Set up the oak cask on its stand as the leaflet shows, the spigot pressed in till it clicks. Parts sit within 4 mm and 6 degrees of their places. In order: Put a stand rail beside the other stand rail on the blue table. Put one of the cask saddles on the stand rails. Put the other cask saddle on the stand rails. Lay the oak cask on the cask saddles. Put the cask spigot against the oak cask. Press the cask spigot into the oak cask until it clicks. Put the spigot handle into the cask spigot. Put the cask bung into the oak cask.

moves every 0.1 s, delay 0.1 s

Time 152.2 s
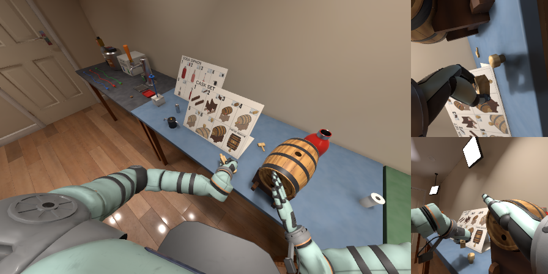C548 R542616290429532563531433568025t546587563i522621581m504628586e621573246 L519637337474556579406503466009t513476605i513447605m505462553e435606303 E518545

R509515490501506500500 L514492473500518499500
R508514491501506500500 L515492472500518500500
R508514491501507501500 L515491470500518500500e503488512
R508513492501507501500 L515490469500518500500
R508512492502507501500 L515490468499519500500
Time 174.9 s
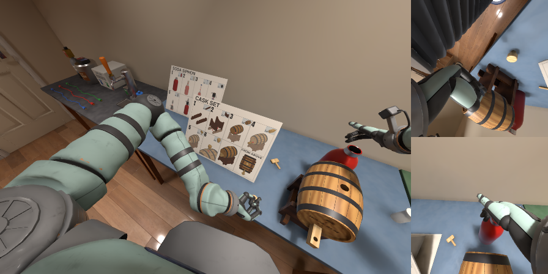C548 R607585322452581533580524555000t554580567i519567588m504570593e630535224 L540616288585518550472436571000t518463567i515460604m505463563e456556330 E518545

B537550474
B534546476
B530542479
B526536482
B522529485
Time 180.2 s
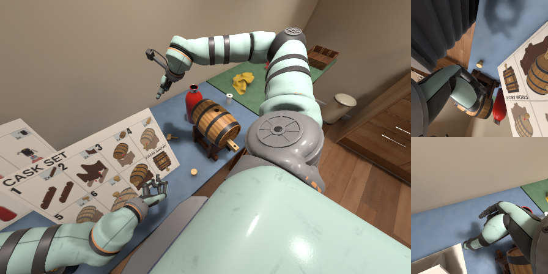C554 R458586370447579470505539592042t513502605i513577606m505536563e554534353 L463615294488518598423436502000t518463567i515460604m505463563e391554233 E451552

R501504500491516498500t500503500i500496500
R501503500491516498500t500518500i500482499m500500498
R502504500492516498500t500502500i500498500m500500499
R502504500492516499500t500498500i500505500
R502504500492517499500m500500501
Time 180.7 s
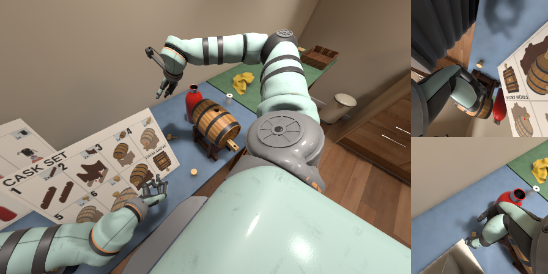C554 R458590371440576474533553578030t513509605i513568606m505537562e550536354 L463615294488518598423436502000t518463567i515460604m505463563e391554233 E451552

R502503500492517499500
R501503500492517500500
R501503500493517500500
R502503500493517499500
R502503500493517499500
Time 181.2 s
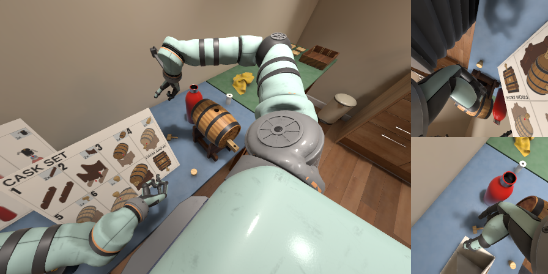C554 R459592372434573483556563554040t513503605i513576606m505537562e548538355 L463615294488518598423436502000t518463567i515460604m505463563e391554233 E451552

R501503500494517500500
R501504500494517500500
R502504499494517500500
R501504499495518499500
R500503499495518499500
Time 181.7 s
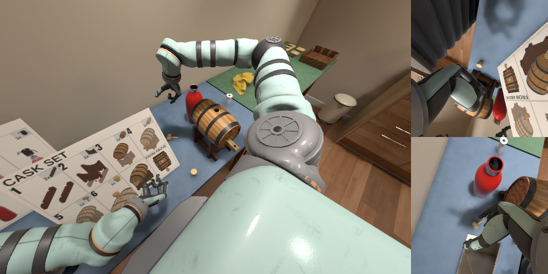C554 R460595373430572497569568524041t513503605i513576606m505537562e546540356 L463615294488518598423436502000t518463567i515460604m505463563e391554233 E451552

R500503498495518499500
R501504498495518499500
R500505498495517499500
R500505497496517498500
R500505496496518498500
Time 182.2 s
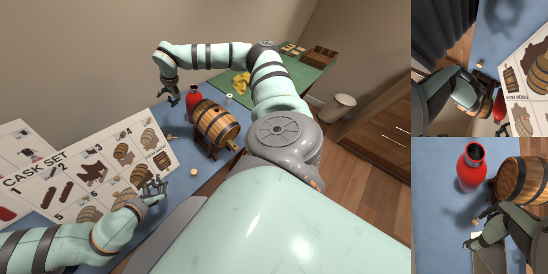C554 R460599373434574513573567493041t513503605i513576606m505537562e542543356 L463615294488518598423436502000t518463567i515460604m505463563e391554233 E451552

R499505496496518498500
R499506496495518497500
R499507495495518497500
R499508495496518497500
R498508494496517496500
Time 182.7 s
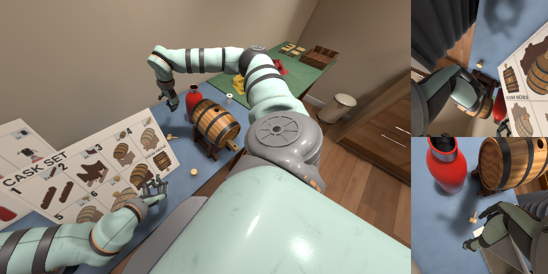C554 R460603372445578528569562462041t513503605i513576606m505537562e538546357 L463615294488518598423436502000t518463567i515460604m505463563e391554233 E451552

R498508494495517496500
R497509493495517496500
R497510493495517496500
R497510493494517495500
R497511492494517495500
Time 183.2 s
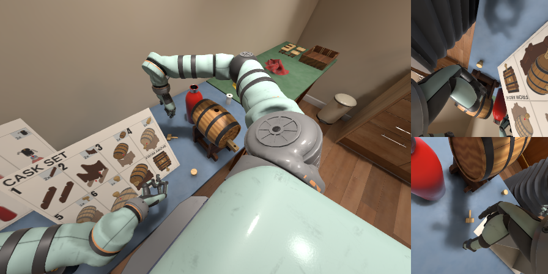C554 R459609370462585535556552435041t513503605i513576606m505537562e531551357 L463615294488518598423436502000t518463567i515460604m505463563e391554234 E451552

R497512492494517495500
R497512492493516495500
R496513492493516494500
R496515492492516494500
R497516492491515495500
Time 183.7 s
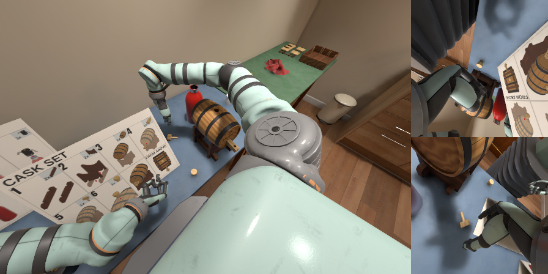C554 R457618366483593532537536414041t513503605i513576606m505537562e524557355 L463615294488518598423436502000t518463567i515460604m505463563e391554234 E451552

R497516493491515495500
R497516494491515495500
R498518494490514495500
R498519494489514495500
R498517496490513496500
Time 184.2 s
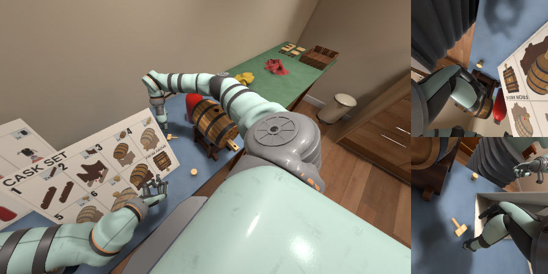C554 R456628363500599516513516402041t513503605i513576606m505537562e517565352 L463615294488518598423436502000t518463567i515460604m505463563e391554234 E451552

R499515498491511497500
R500513498492509498500
R500510499494507498500
R501504499
R501500498
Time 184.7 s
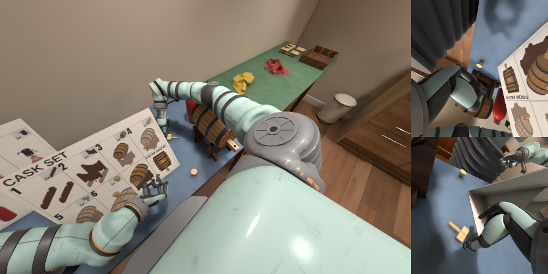C554 R456636362507600500496500400041t513503605i513576606m505537562e509571348 L463615294488518598423436502000t518463567i515460604m505463563e391554233 E451552

R501498498500500500500
hold
hold
R501509499i500498500
R502520499t500503500i500497500
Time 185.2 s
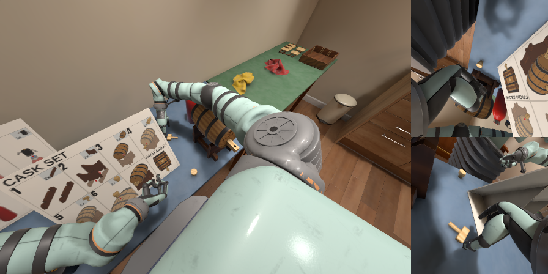C554 R456637362506600500496500400041t513503605i513576606m505537562e509571348 L463615294488518598423436502000t518463567i515460604m505463563e391554234 E451552

R501524499
R501524499
R501518499t500510500i500489500m500500499
R501510498t500499500i499500500m501500500
R501503498t500506500i500493500
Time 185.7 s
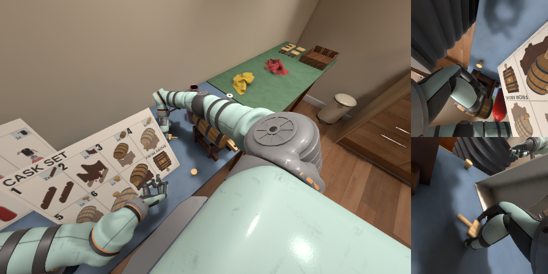C554 R457650362507600499495499400031t513509605i513568606m505537562e502577342 L463615294488518598423436502000t518463567i515460604m505463563e392554234 E451552

Rt500497500i500505500
Rt499497499
Rt500496499i500506499m499500500
Rt500500499i500498499
Rt500505500
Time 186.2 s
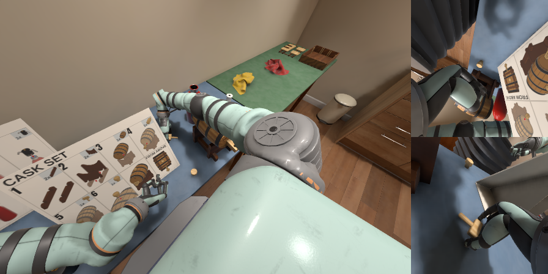C554 R457650362507600500496500400035t513506604i513572605m505536562e500577341 L463615294488518598423436502000t518463567i515460604m505463563e391554234 E451552

Rt500506500i500495500
Rt500506500i500495500
Rt500505500i500495500
Rt500504500i500495500
Rt500504500i500495500
Rt500504500
hold
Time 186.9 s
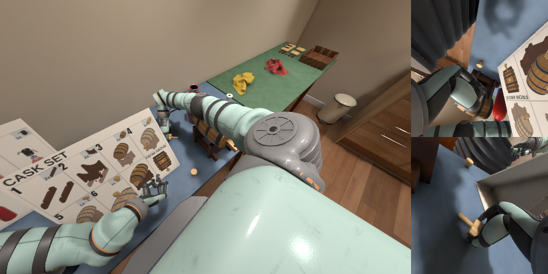C554 R457650362507600500496500400024t513513604i513564605m505536562e501577342 L463615294488518598423436502000t518463567i515460604m505463563e391554234 E451552

Rt501510499i501490499m500500498
Rt501517496i502483496m501500497
Rt501519496i502482496
Rt501520496i502480495m500500497
Rm500500497
hold
Rm500500497
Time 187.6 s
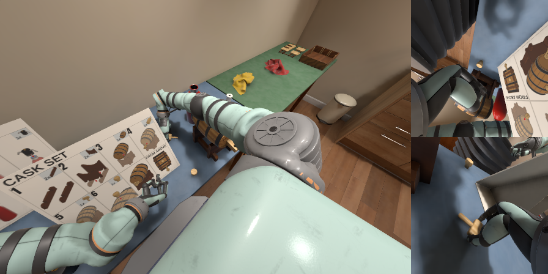C554 R457650362507600500496500400021t513515604i513562605m505537557e501577342 L463615294488518598423436502000t518463567i515460604m505463563e391554234 E451552

hold
R501497498
R501486498m500500498
R501474498500500501500
R502465498500502504500 L502499499499499498500
R503461498499504508500m500501499 L503499500497497496500
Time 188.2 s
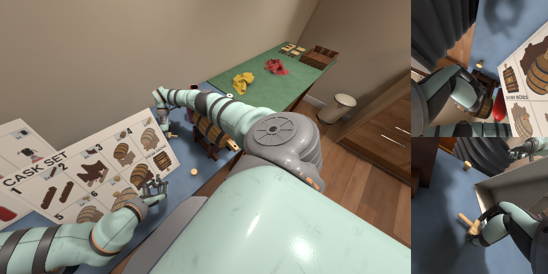C554 R457645362506600500496500400021t513515604i513562605m505537554e506575345 L463615294488518598423436502000t518463567i515460604m505463563e392554233 E451552

R505459498498505512500 L504500502495496494500
R506458498498507515500 L505500503494495492500
R509458497498507517500e546499506 L505500502493494491500
R511459496498507517500 L504499502493493491500
R513460496498507518500 L503499502494493491500
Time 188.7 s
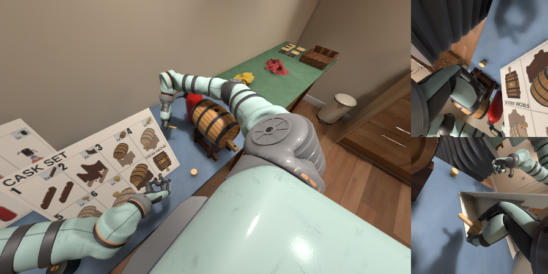C554 R458623361483599499486497401022t513515604i513562605m505537553e530570352 L465616295483529594416446501000t518463567i515460604m505463563e392556234 E451552

R515462494499506518500 L503499502494493490500
R519464493500506518500 L503500502494492490500
R521465492500506518500 L503499502494492491500
R524467491501505518500 L503499502494492491500
R527470490502505518500 L503500503494492490500
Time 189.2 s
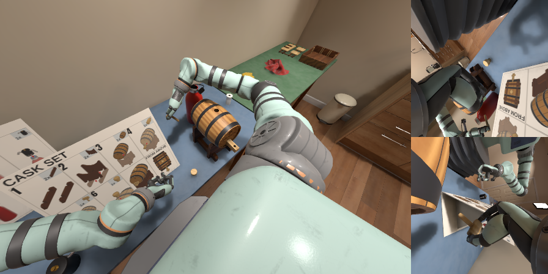C554 R466603359452588503476490403022t513515604i513562605m505537553e556569350 L466617297476544587408462494000t518463567i515460604m505463563e393558235 E451552

R530472489503506518500e547503476 L503500503495492490500
R532473488503506518500 L504500503495491491500
R536475486504505518500 L505501503494490491500
R539478484505505518500 L506501504494490491500
R542481483506507517500e540522449 L508502506494490492500
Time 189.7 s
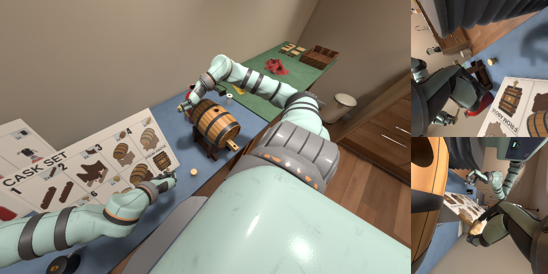C554 R482587353427566515470488405022t513515604i513562605m505537553e582569335 L468618299472558576404478481000t518463567i515460604m505463563e394563235 E451552

R545483482507508516500 L509503506494490492500
R547487480508508515500 L511503507494490492500
R548491478508509515500 L512504507493489492500e514508513
R549496478509510514500 L513505508492489493500e517508515
R548501478509511512500 L515506509492489494500e519511515
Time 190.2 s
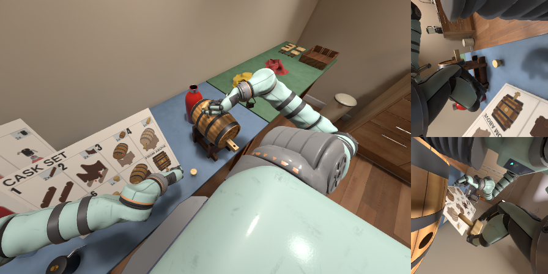C554 R506579343414539534460491409022t513515604i513562605m505537553e601581302 L473621303468572562407489464000t518463567i515460604m505463563e400569240 E451552

R545508478509512511500 L516507509493489495500e521511515
R541515479509514509500 L517508510492489496500
R535524481508516508500 L517507510492490496500
R529532483507516506500 L516507510492491497500
R521539486505516504500 L514507509492492498500
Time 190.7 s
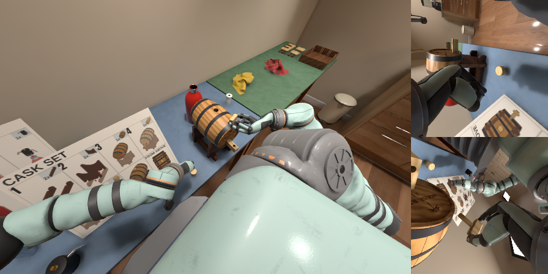C554 R529584332421515559440496420022t513515604i513562605m505537553e599587258 L482626308464583542416491447000t518463567i515460604m505463563e411573249 E451552

R513542490503515503500 L512505508493493498500
R506535494502512502500 L508503506494494499500
R501525497501508501500 L505501503496496499500
R499513498500504500500 L502500501
L500499500500500500500
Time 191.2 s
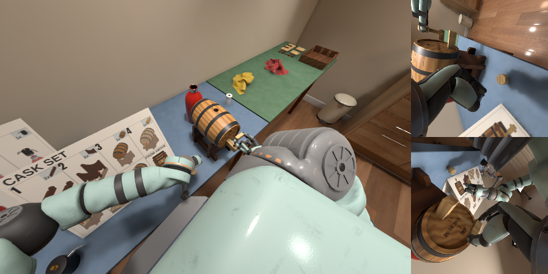C554 R536603328437506577422496437022t513515604i513562605m505537553e585591238 L487629312463589526422486439000t518463567i515460604m505463563e420574254 E451552

R500499499500500499500
hold
hold
hold
R499499500 L499499499
R500499501 L499499500
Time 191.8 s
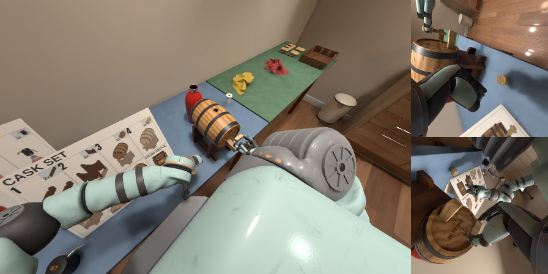C554 R536605328438506578422497438022t513515604i513562605m505537553e585591238 L488629312462589526422485439000t518463567i515460604m505463563e421574254 E451552

L499499500
hold
hold
R498499499
R497501500499501499500
R498501500498501499500
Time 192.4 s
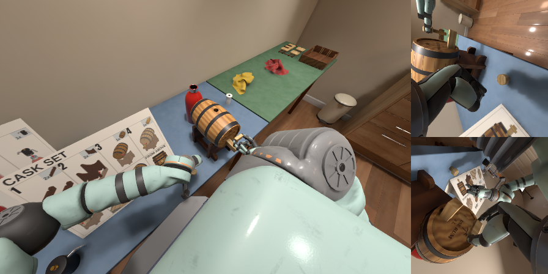C554 R536605329438507578422497438022t513515604i513562605m505537553e585591238 L487629312462589526422485439000t518463567i515460604m505463563e421574254 E451552

R498501500
R499500500499501500500
hold
hold
hold
R499499499500499500500
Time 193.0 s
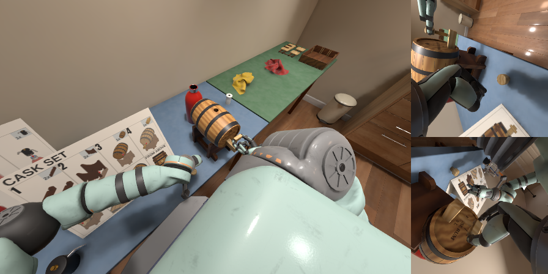C554 R536606329439509579421496439022t513515604i513562605m505537553e585592238 L487629312462589526422485439000t518463567i515460604m505463563e421574254 E451552

R499500499499498500500
R499500499
R499501499
R499502499
R499502499
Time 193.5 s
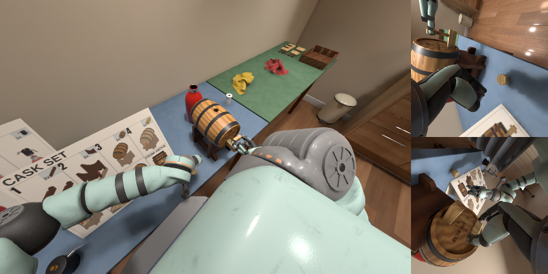C554 R535607329438509578422496438022t513515604i513562605m505537553e585592239 L487629312462589526422485439000t518463567i515460604m505463563e421574254 E451552

R500501499
hold
hold
R499503499
R499507498501500500500e495504500
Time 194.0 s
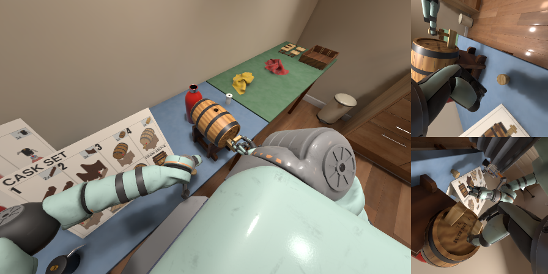C554 R535608329438509578422496438022t513515604i513562605m505537553e585592239 L487629312462589526422485439000t518463567i515460604m505463563e421574254 E451552

R499509498
R499509498501499499500
R499509498501499499500
R499508499501499500500
R500507499
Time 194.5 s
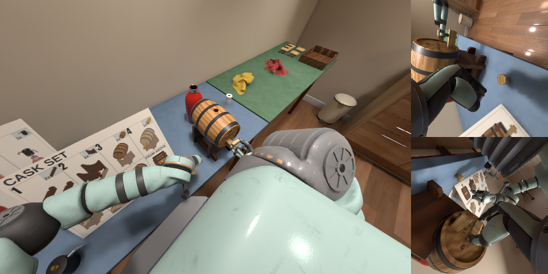C554 R535614329437508577422497437022t513515604i513562605m505537553e584594239 L487629312462589526422485439000t518463567i515460604m505463563e421575254 E451552

R500505499
R499502499
R499500499
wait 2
Rt501510498i502490498
Rt501500500i501500500
Rt500499500i500501500
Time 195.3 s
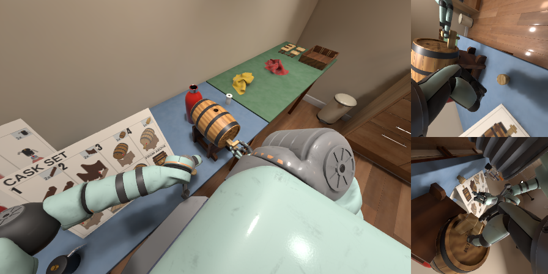C554 R535616329437508577423497437022t512515604i512562605m505537553e584594240 L487629312462589526422485439000t518463567i515460604m505463563e421575254 E451552

Rt500499500i499502500
Rt500498500
Rt500498500i500502500
Rt501492500i501508500m500499503
Rt501492500i501510500m500500505
Rm500500505
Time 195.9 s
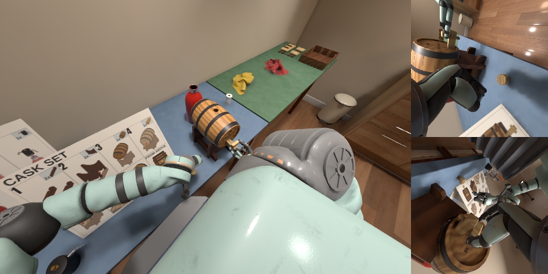C554 R535616329437508577423497437029t512510605i512566605m505537554e583594240 L487629312462589526422485439000t518463567i515460604m505463563e421575254 E451552

Rm500500505
Rm500500504
Rm500500504
Rm500500502
hold
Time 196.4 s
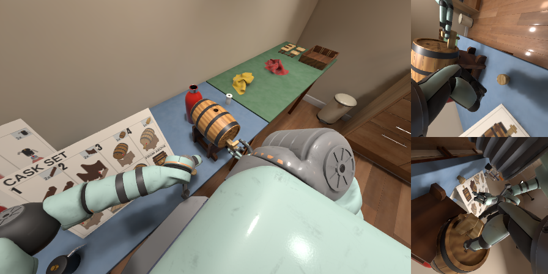C554 R535616329437508577423497437039t513504604i513574605m505537561e583594240 L487629312462589526422485439000t518463567i515460604m505463563e421575254 E451552

R502498497
R506498492
R509496487
R511493485
R511491485501500500500
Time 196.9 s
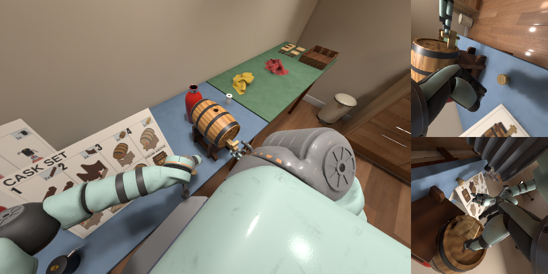C554 R537616326437508577422497437039t513504604i513574605m505537562e584592237 L487629312462589526422485439000t518463567i515460604m505463563e421575254 E451552

R509491488
R506492492
hold
hold
hold
